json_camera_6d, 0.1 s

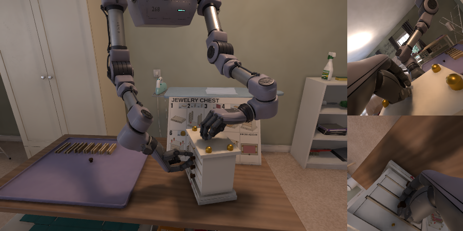R 56 156 696, 99 -7 15, 2 94 34, 13, tips 14 29 125, 21 58 125, 5 57 125, -12 43 56, -28 41 51. L 112 68 674, -56 81 20, 82 48 32, 1, tips 16 -40 123, 21 -56 126, 5 -56 125, -12 -56 122, -30 -58 110. Base. Camera 1329, -2 -94 -35
{"right": {"position": [0.056, 0.156, 0.696], "rotation": [0.170, 0.337, -0.926, 0.016, 0.939, 0.344], "gripper": 0.013, "thumb": [0.014, 0.029, 0.125], "index": [0.021, 0.058, 0.125], "middle": [0.005, 0.057, 0.125], "ring": [-0.012, 0.043, 0.056], "little": [-0.028, 0.041, 0.051]}, "left": {"position": [0.112, 0.068, 0.674], "rotation": [-0.163, -0.338, 0.927, 0.816, 0.483, 0.319], "gripper": 0.001, "thumb": [0.016, -0.040, 0.123], "index": [0.021, -0.056, 0.126], "middle": [0.005, -0.056, 0.125], "ring": [-0.012, -0.056, 0.122], "little": [-0.030, -0.058, 0.110]}, "base": [0.000, 0.000, 0.000]}

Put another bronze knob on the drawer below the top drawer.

{"right": {"position": [0.057, 0.155, 0.696], "rotation": [0.170, 0.337, -0.926, 0.017, 0.939, 0.345], "gripper": 0.019, "thumb": [0.014, 0.025, 0.124], "index": [0.021, 0.063, 0.125], "middle": [0.005, 0.062, 0.125], "ring": [-0.012, 0.043, 0.056], "little": [-0.027, 0.040, 0.051]}, "left": {"position": [0.113, 0.074, 0.678], "rotation": [-0.166, -0.336, 0.927, 0.819, 0.477, 0.319], "gripper": 0.031, "thumb": [0.007, -0.011, 0.126], "index": [0.021, -0.056, 0.125], "middle": [0.005, -0.056, 0.125], "ring": [-0.012, -0.056, 0.122], "little": [-0.030, -0.058, 0.110]}, "base": [0.000, 0.000, 0.000]}
